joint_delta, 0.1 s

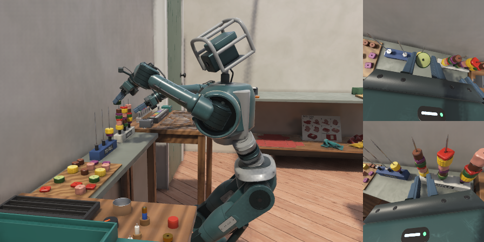R joints 102 80 -99 120 -111 35 28, 528 -281 950, 79 35 -50, 41 -91 -1, 16. L joints 117 -3 -97 74 -104 80 79, 561 -92 1032, 69 0 -73, 0 -100 0, 36. Torso joints 259. Base. Camera -26 1418 1264, 17 -96 -21, -99 -17 0

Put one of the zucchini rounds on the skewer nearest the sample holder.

R500500500499500500500500 L491493497469498490479498 B500500500
